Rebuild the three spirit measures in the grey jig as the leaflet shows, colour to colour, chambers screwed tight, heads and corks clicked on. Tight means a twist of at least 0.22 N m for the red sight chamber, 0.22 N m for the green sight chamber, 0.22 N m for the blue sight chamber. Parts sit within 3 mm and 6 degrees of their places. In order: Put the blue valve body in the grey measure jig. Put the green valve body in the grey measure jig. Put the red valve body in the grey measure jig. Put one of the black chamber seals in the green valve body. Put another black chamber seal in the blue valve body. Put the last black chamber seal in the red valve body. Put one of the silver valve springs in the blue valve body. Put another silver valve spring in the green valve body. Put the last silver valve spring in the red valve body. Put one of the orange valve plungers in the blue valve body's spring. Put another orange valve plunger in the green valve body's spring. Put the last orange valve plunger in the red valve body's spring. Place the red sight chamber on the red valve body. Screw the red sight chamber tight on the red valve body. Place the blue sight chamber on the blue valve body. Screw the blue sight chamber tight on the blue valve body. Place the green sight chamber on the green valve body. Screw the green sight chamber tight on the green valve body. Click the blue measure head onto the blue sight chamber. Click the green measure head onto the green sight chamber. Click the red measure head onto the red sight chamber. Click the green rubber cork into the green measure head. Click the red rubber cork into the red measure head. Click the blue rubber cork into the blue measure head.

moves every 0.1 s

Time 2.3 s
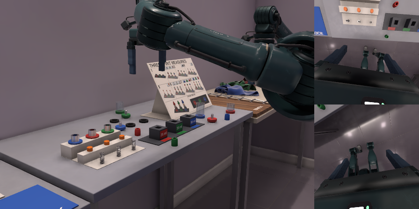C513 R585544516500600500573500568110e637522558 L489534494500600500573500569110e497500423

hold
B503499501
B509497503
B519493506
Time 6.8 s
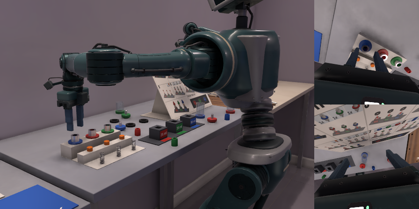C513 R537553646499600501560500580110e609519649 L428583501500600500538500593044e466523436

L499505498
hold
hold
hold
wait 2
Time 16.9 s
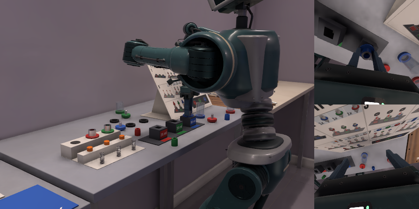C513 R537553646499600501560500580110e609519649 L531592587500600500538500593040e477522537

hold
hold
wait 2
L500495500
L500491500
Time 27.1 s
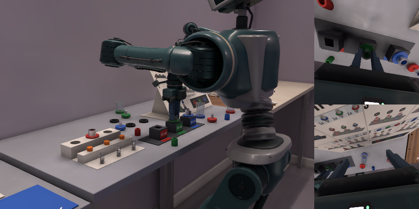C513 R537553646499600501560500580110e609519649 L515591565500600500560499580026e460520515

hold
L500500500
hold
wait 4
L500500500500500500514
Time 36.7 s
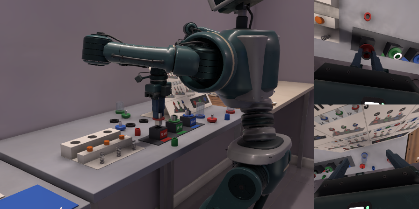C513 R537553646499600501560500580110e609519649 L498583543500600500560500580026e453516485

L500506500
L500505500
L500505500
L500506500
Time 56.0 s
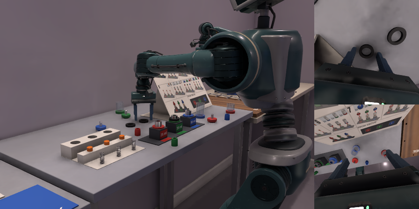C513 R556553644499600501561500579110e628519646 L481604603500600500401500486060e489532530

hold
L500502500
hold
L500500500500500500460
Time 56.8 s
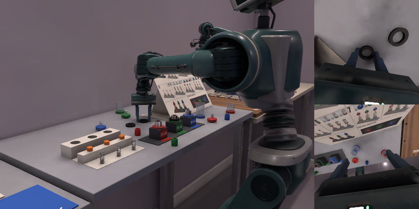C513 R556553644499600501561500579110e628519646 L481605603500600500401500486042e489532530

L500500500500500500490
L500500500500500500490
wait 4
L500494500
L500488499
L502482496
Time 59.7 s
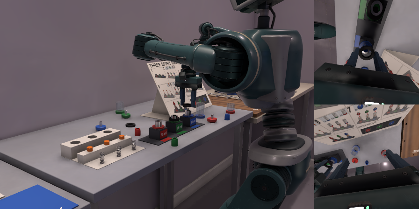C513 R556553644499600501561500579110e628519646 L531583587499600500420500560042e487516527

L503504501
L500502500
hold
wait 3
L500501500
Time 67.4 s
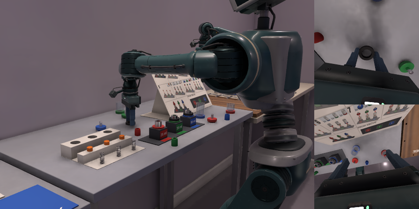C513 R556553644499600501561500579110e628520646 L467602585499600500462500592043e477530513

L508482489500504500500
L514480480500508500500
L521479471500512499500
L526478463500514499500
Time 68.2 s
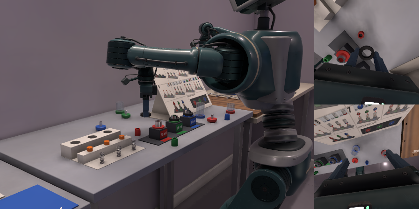C513 R556553644499600501561500579110e628520646 L486585559499600501496499600043e470519488

L527486463499514499500e498490470
L523490467499512500500e499494474
L519495473499509500500e500496480
L515500480500505499500
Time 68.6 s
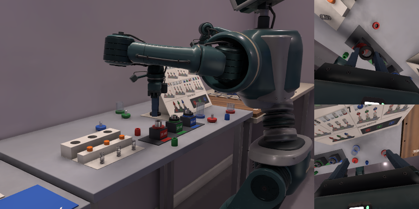C513 R556553644499600501561500579110e628519646 L496582546499600500512500599043e470516477

L511503486500502499500
L506505492
L502504497
hold
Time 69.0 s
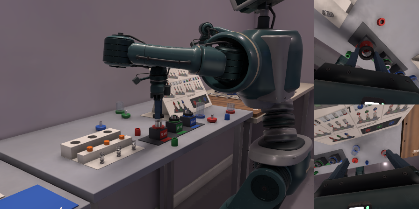C513 R556553644499600501561500579110e628519646 L498583543500600500512500599043e470516475

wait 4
L500501500
L500503500
L500506500
L500506500
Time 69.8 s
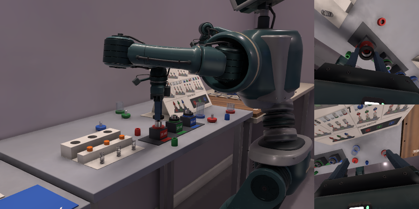C513 R556553644499600501561500579110e628519646 L498584543500600500512500599043e469517475

L500506500
L500506500
L500506500
L500506500
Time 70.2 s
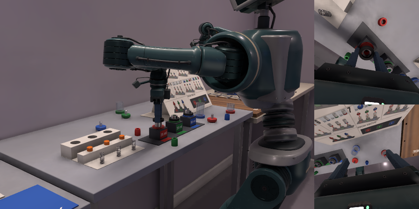C513 R556553644499600501561500579110e628519646 L498587543500600500512500599043e469518475

L500506500
L500506500
L500505500
L500506499
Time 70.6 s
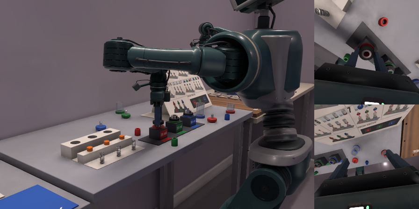C513 R556553644499600501561500579110e628519646 L498589543500600500512500599043e469520475

L500506499
L500506500
L500505500
hold
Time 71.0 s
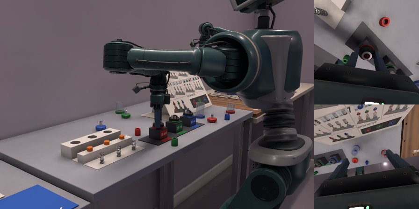C513 R556553644499600501561500579110e628519646 L498592543500600500512500599043e469521475

L500500500
hold
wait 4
L500500500500500500514
L500500500500500500513
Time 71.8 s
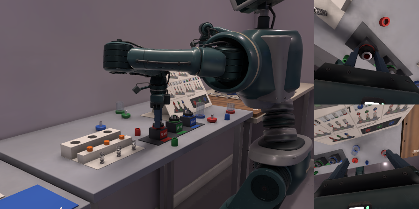C513 R556553644499600501561500579110e628519646 L498592543500600500512500599051e469521475

hold
hold
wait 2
L500493500
L499485500500500500475
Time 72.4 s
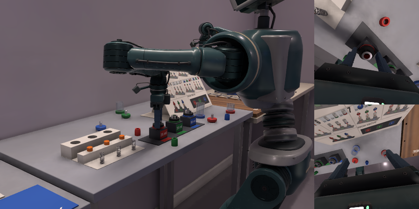C513 R556553644499600501561500579110e628519646 L498591543500600500512500599056e469520475

L494481498500501500500
L487484495500503500500
L474489490500505500500
L463496483500507500500
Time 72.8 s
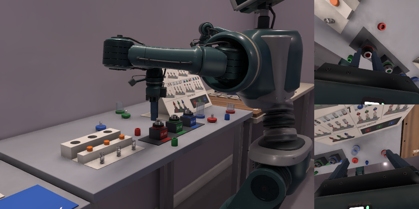C513 R556553644499600501561500579110e628519646 L492584541500600500516500599031e470518470

L459502474500509500500
L463505465500510500500
L474505458499509501500
L486505456499509501500
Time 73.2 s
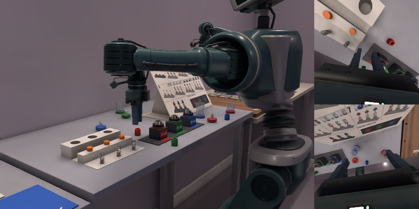C513 R556553644499600501561500579110e628519646 L477586527500600500529500596031e473520453

L495506459500508500500
L498508467500506500500
L499511477
L499512486
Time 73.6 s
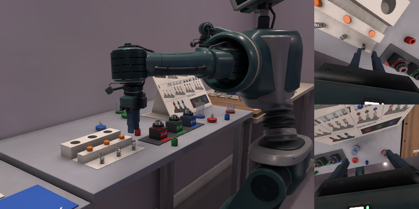C513 R556553644499600501561500579110e628519646 L476589513500600500537500593031e480523439

L500510492
L500506497500501500500
hold
L500501500
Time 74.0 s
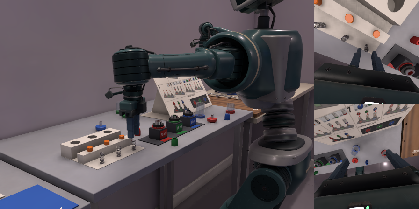C513 R556553644499600501561500579110e628519646 L476592511500600500538500592031e481524437

hold
L500500500
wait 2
L500508500e499499503
L500515500e498501505
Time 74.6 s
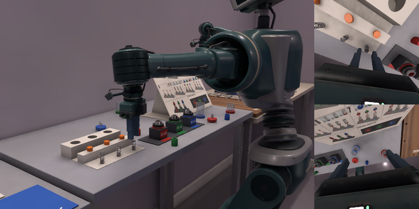C513 R556553644499600501561500579110e628519646 L476594511500600500538500592031e481524437

L501517500e498503503
L501513500e499503502
hold
L500502500
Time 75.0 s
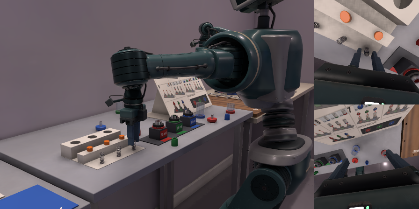C513 R556553644499600501561500579110e628519646 L476598511500600500538500592031e480524438

hold
L500500500500500500469
hold
hold
hold
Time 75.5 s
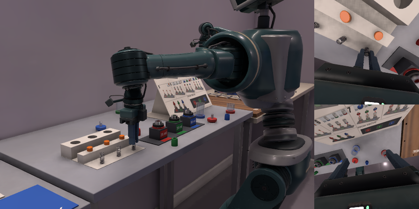C513 R556553644499600501561500579110e628519646 L476598511500600500538500592014e480524438

hold
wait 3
L500496500
L500492500
L500487500
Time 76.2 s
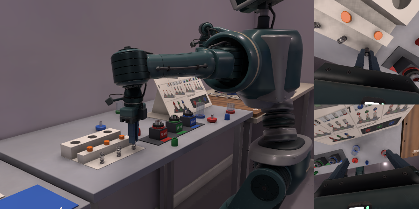C513 R556553644499600501561500579110e628519646 L476597511500600500538500592014e480524438

L501483501
L504473505
L508463512
L517465523
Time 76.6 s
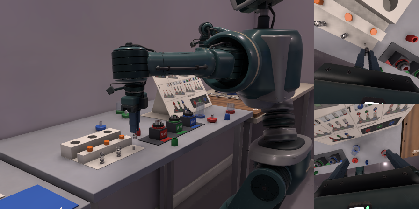C513 R556553644499600501561500579110e628519646 L478586513500600501538500593014e480522439

L524472533e484483535
L528482540e481485544
L530488542e483487550
L532493544
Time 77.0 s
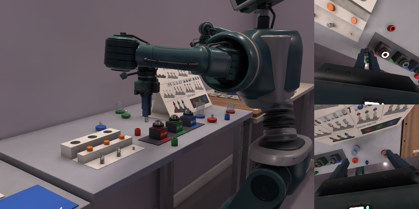C513 R556553644499600501561500579110e628519646 L489577529499600500538500592014e473515456

L531496543
L532497543
L532498543
L531498544e503494558
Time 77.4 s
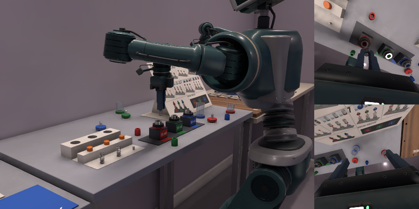C513 R556553644499600501561500579110e628519646 L502575547500600500538500592014e470513480

L531498544e507493556
L531497543e511494553
L531497543
L531498543500500500500
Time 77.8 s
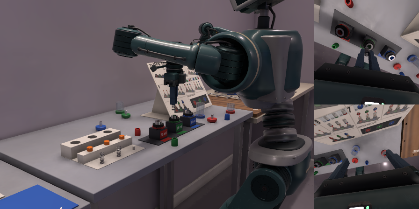C513 R556553644499600501561500579110e628519646 L515574565500600500538500592014e474511503

L530500541
L527501537
L523502532
L518504526
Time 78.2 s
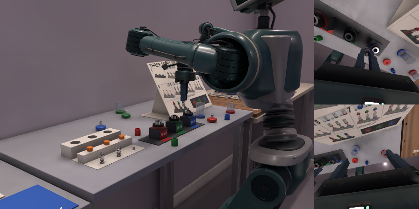C513 R556553644499600501561500579110e628519646 L526575581500600499538501593014e483511521

L514506520
L509508513
L505507507
L502505503
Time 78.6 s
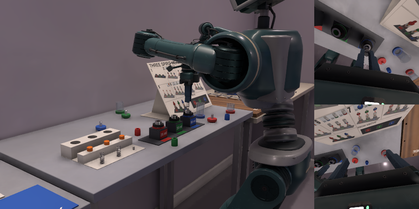C513 R556553644499600501561500579110e628519646 L531577587500600500538500593014e487513527

hold
hold
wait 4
L500502500
L501504499
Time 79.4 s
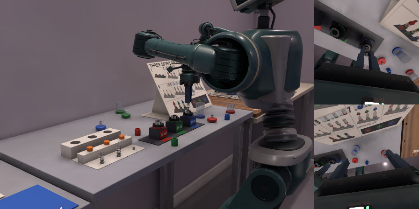C513 R556553644499600501561500579110e628519646 L531578587500600500538500593014e487514527

L501505499
L501506499
L501506500
L501506500
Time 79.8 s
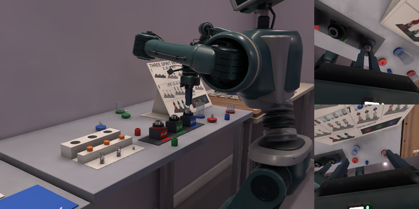C513 R556553644499600501561500579110e628519646 L531581587500600500538500593014e487515527

L500506500
L500506500
L500506500
L500506500
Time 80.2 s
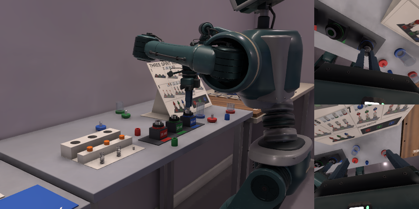C513 R556553644499600501561500579110e628519646 L531583587500600500538500593014e487516528

L500506500
L500505500
L500505500
L500504500
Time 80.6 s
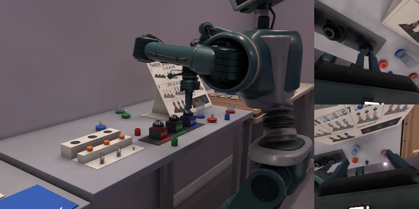C513 R556553644499600501561500579110e628519646 L531585587500600500538500592014e487517528

hold
hold
L500500500500500500514
L500500500500500500513
